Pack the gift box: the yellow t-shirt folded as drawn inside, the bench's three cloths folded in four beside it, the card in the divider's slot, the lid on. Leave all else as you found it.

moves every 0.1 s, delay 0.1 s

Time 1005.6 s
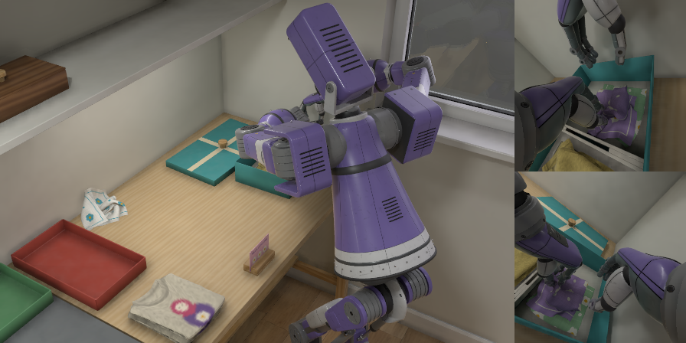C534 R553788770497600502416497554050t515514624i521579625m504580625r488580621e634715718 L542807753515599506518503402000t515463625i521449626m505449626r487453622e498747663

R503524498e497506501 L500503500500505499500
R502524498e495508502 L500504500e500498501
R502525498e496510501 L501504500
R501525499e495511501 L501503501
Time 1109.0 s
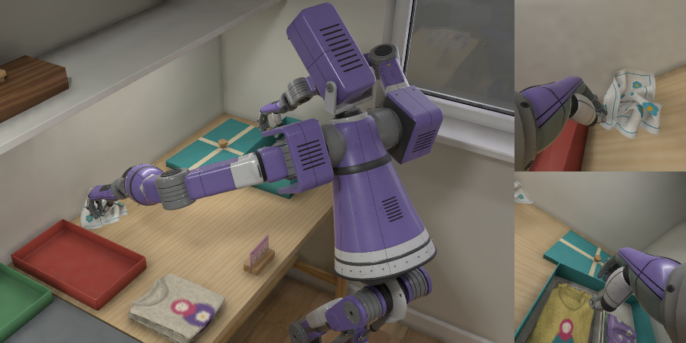C534 R513774727496600503424495564044t515518624i521576625m504577625r488577622e606707722 L377806653477597507593524472000t514457624i521448626m504450625r487449622e450735585

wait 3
Lt500498499
Li500502499
hold
Lt501497499
Li500502499
Lt501496498
hold
hold
L497501501499501498500t500497499r500499500
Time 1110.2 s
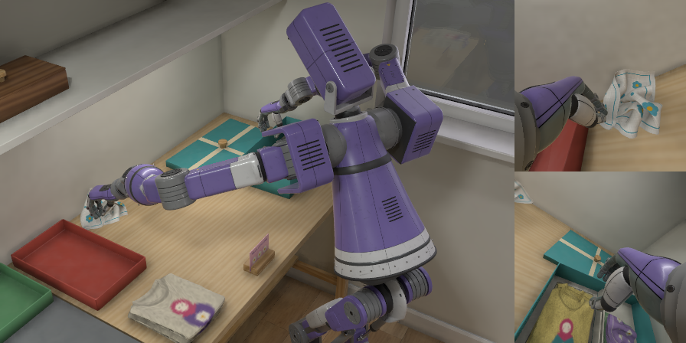C534 R513775727496600503424495564044t515518624i521576625m504577625r488577622e606707722 L377806653477597507593524472000t514457624i522448625m504450625r487449622e450735585

L494501502498503496500t500505501i500495501m500493501r500493501
L490501503498504495500t500518501i500484501m500486501r500483501
L488500503498505494500t500525501i501481501m499478501r500479500
L488499504498506493500t500520500i499481500m500485500r501486499
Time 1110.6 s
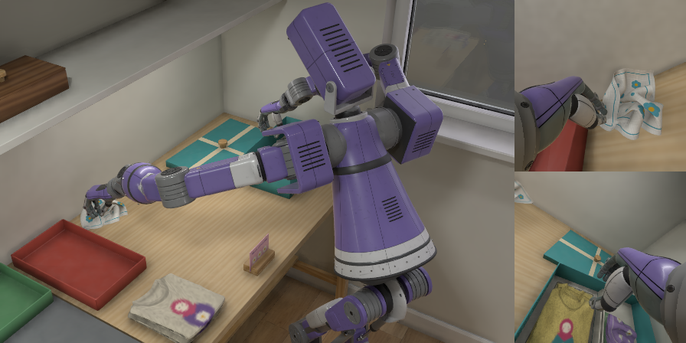C534 R513774727496600503424495564044t515518624i521576625m504577625r488577622e606707722 L375807653481598506593519468004t514463624i522443626m504444626r487442622e449736587

L489500504497506493500i499489499m500488499r500491499
L491503503498504495500m501494499r500495500
L492505503498503496500t501500500
L493509503498502497500
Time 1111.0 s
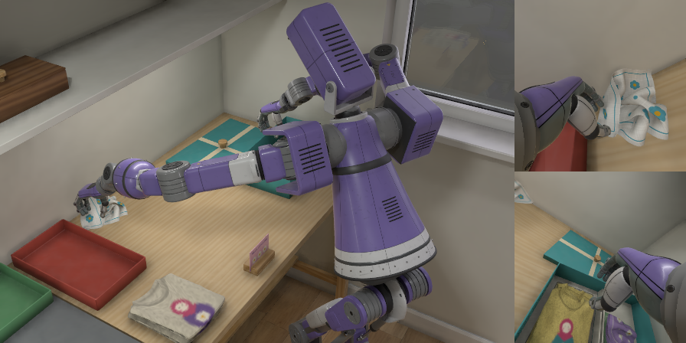C534 R513774727496600504424495564044t515518624i521576625m504577625r488577622e606707722 L370807655491600504592510461042t514482624i521425626m504426625r487426622e449736595

L494512503499501497500
L496513502499501498500
L497513501499501498500
L499511501499501499500
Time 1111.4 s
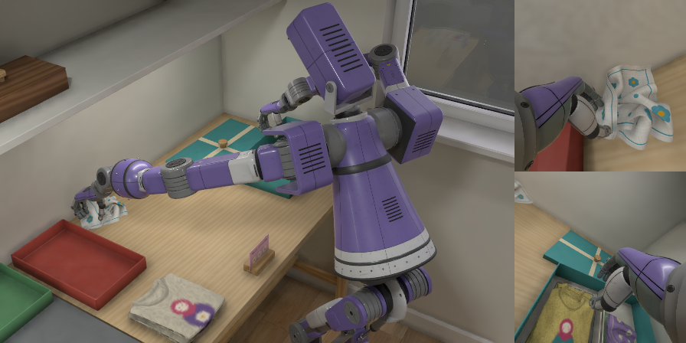C534 R513775727496600503424495564044t515518624i521576625m504577625r488577622e606707722 L368811656496600503591505459042t515482624i521424626m504425625r487424622e451740604

L500510500
L500508499
L500507499
hold
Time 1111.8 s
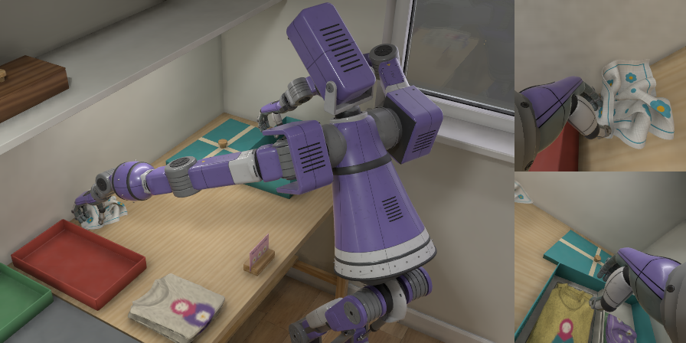C534 R513774727496600503424495564044t515518624i521576625m504577625r488577622e606707722 L368816656497600502591504458042t515481624i521424626m504425625r487424622e452743610

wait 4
Lt500501500
hold
hold
Lt500495500i500505500m500505500r500506500
hold
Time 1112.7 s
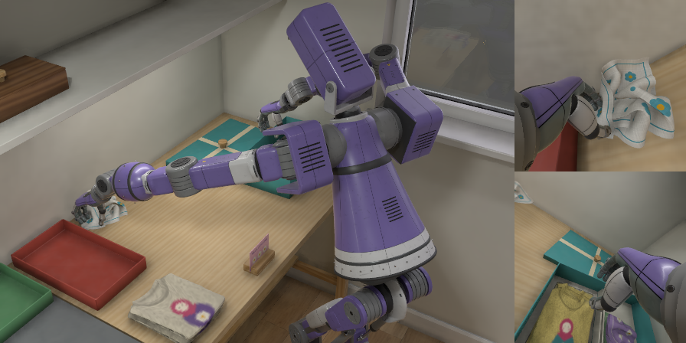C534 R513775727496600503424495564044t515518624i521576625m504577625r488577622e606707722 L368816656497600502591503458042t515482624i521424625m504425625r487424622e453744611

Li500505500m500505500r500506500
Lt500496500i500506500m500505500r500506500
Lt500496500m500505500r500506500
Lt500496500i500506500m500505500r500506500
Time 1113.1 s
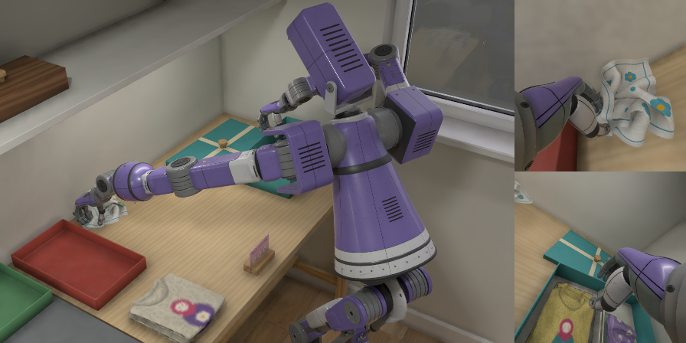C534 R513774727496600503424495564044t515518624i521576625m504577625r488577622e606707722 L368816656497600502591503458031t515477624i521432626m504432625r487433622e453744611

Lt500496500i500506500m500505500r500506500
Lt500495500i500506500m500505500r500506500
Lt500495500i500506500m500505500r500506500
Lt500495500i500506500m500505500r500506500
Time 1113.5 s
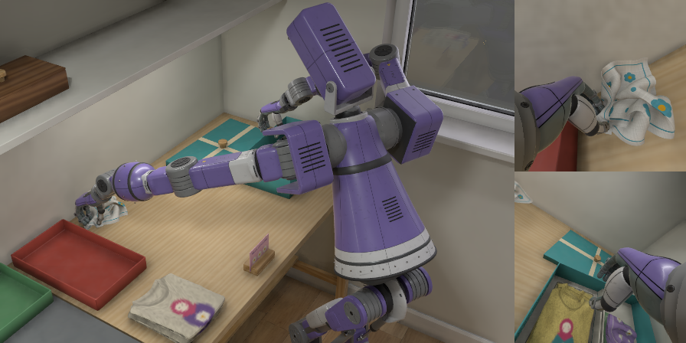C534 R513774727496600503424495564044t515518624i521576625m504577625r488577622e606707722 L368816656497600502591504458021t515474624i521438626m504437625r487440622e453744611

Lt500495500i500507500m500505500r500506500
Lt500494500i500507499m500505500r500506499
Lt500494500i500508499m500505500r500506499
Lt501494500i500507499m500505500r500506500
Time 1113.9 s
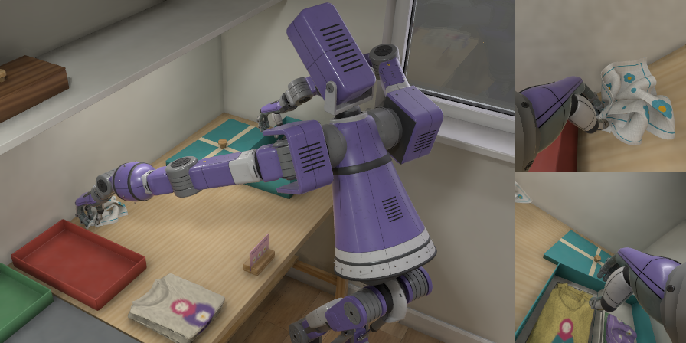C534 R513774727496600503424495564044t515518624i521576625m504577625r488577622e606707722 L368816656497600502591504458008t514468625i522446626m504444625r487448622e453744611

Lt501493500i499506499m500505500
Lt501492499i499506498m500506499
Lt501496499m500506499
Lt501489497i499506498m500503498
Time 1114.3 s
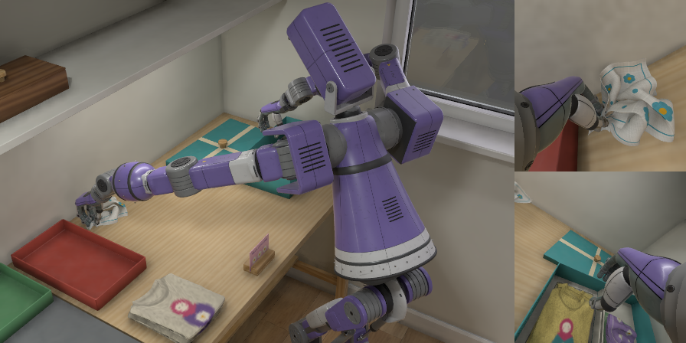C534 R513774727496600503424495564044t515518624i521576625m504577625r488577622e606707722 L368816656497600502591504458003t514466626i521449626m504448626r487453622e453744611

Lt502476492i499512495m500506497
Lt504465485i498519491m501508494
Lt505462482i497521490m501510494
hold
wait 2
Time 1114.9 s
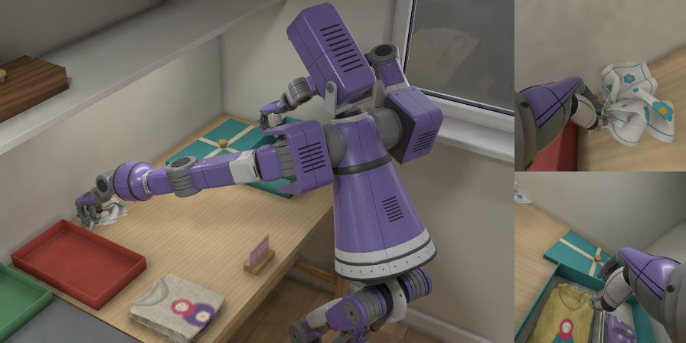C534 R513774727496600503424495564044t515518624i521576625m504577625r488577622e606707722 L368816656497600502591504458000t514464625i522449626m504448625r487453622e453744611

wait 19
L501500500
L502496500
L502492499501500501500
L503488499501500502500
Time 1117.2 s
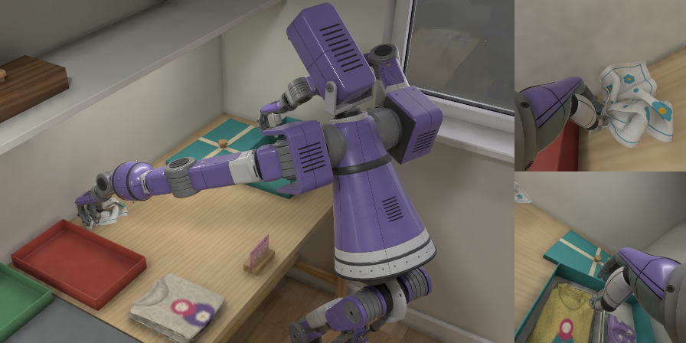C534 R513775727496600503424495564044t515518624i521576625m504577625r488577622e606707722 L368815656497600502591504458000t514464625i522449626m504449625r487453622e452743609

L504486498501500502500
L505486498
L504486498501500501500e496487482
L504487499501500502500e496487485
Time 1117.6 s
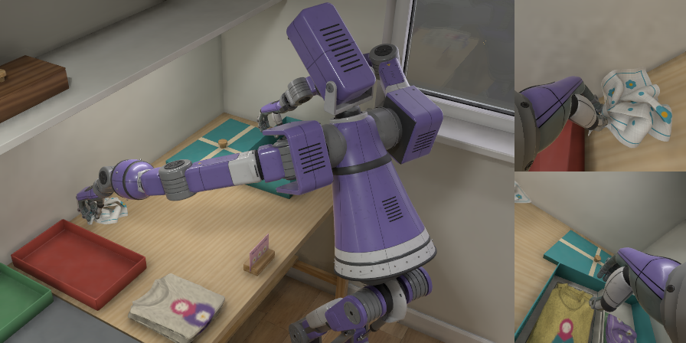C534 R513774727496600503424495564044t515518624i521576625m504577625r488578622e606707722 L370809655494600503591507458000t514464625i522449626m504449625r487453622e450739600

L503489499
L503493500
L501497500
hold
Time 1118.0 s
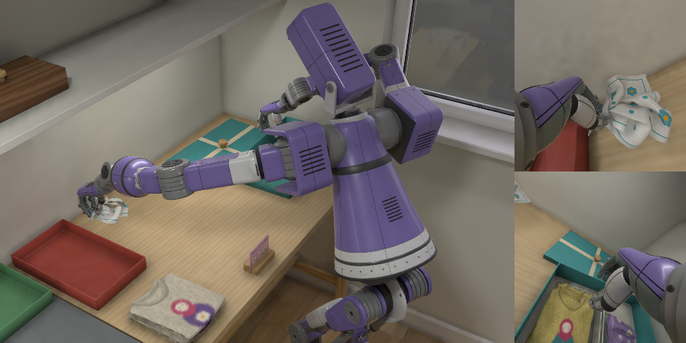C534 R513774727496600503424495564044t515518624i521576625m504577625r488577622e606707722 L371805655492600503590509458000t514464625i522449626m504449625r487453622e449735595

L500500500
hold
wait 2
L502494500501500501500
L504487500501501501500
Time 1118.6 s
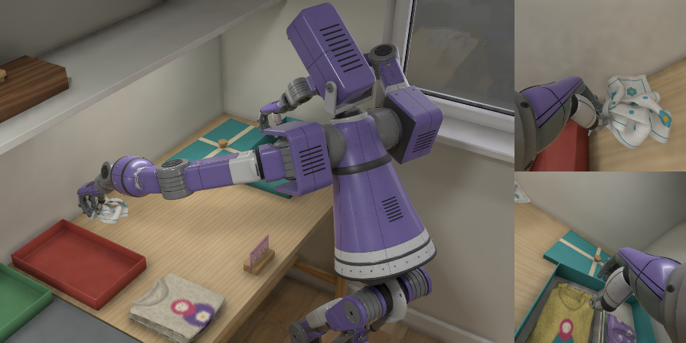C534 R513774727496600503424495564044t515518624i521576625m504577625r488577622e606707722 L371805655492600503590508458000t514464625i522449626m504449625r487453622e449735595

L506480499501501501500
L509475500501501501500
L511473500501502502500
L512472500501502502500
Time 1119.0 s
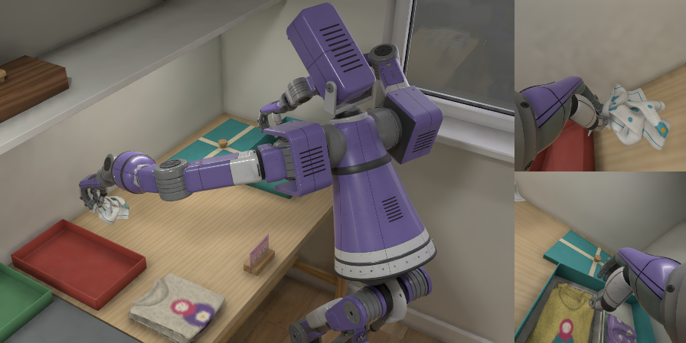C534 R513774727496600503424495564044t515518624i521576625m504577625r488577622e606707722 L374796655490599505590511457000t514464625i522449626m504449625r487453622e448731588

L514473499501502502500
L515474499501502501500
L515475500501503501500
L517475500500503501500
